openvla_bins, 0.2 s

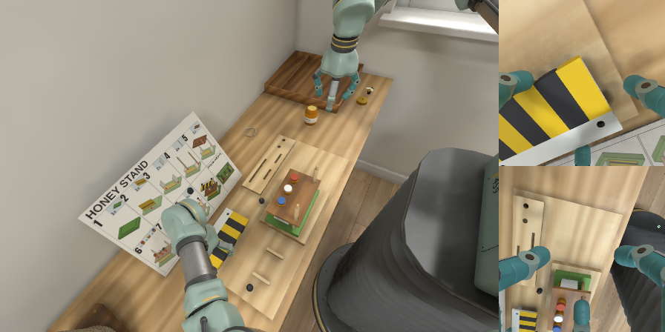R 242 -201 674, 10 59 80, 65 57 -50, 69, tips 0 -42 147, 37 22 146, -37 21 147. L -117 256 679, 10 59 80, -53 71 -46, 97, tips 0 52 147, 52 -29 147, -50 -28 147. Base. Camera 728, -10 -59 -80

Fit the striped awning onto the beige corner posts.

128 128 128 128 128 128 125 128 128 128 128 128 128 128 128 128 128 128 128 128 128 128 175 128 125 128 128 128 128 128 128 128 128 128 128
